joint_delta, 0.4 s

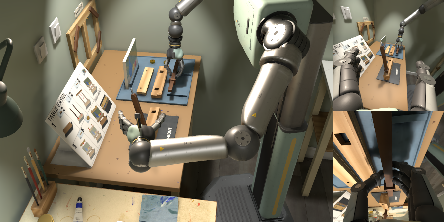R joints -8 77 -31 95 -47 1 -72, 333 -455 76, 8 29 -95, -96 28 0, 14, tips 0 -17 144, 23 15 146, 0 15 146, -23 15 147. L joints 46 49 -46 70 -78 53 98, 534 187 357, -7 -99 -15, -100 7 -1, 126, tips 0 76 145, 23 -74 147, 0 -74 147, -23 -74 147. Torso joints 930. Base. Camera 540 1180 1249, -7 -75 -66, -99 12 -3

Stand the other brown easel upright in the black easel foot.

R496542554551462578768486t500528485i500484493m500484493r500483493 L500500500500500499500500 B500500500
